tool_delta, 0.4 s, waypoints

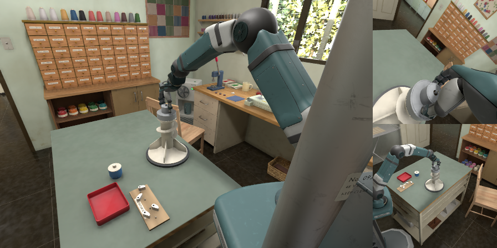R -92 356 849, 0 100 0, -54 0 84, 58, tips 15 10 125, 21 83 126, 4 83 125. Base. Camera 635, 1 46 89, 100 -2 0

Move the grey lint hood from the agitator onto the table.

R500500500500500500502t500499500i500501500m500500500 B500500500
